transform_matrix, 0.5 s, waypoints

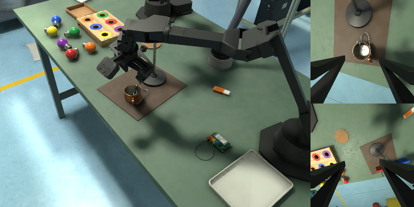R 256 -106 284, 5 -3 -100, 1 100 -3, 66. L 427 79 128, -11 -22 -97, -35 92 -17, 66. Camera 697 737 707, -34 -63 -70, -90 44 3
right matrix: -0.999 0.011 0.053 0.256 0.009 1.000 -0.027 -0.106 -0.053 -0.027 -0.998 0.284; gripper: 0.066
left matrix: -0.929 -0.353 -0.113 0.427 -0.322 0.920 -0.225 0.079 0.184 -0.172 -0.968 0.128; gripper: 0.066

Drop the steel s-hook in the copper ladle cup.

right matrix: -0.999 0.011 0.054 0.256 0.010 1.000 -0.026 -0.106 -0.054 -0.025 -0.998 0.284
left matrix: -0.929 -0.353 -0.114 0.430 -0.322 0.920 -0.226 0.087 0.185 -0.173 -0.968 0.155
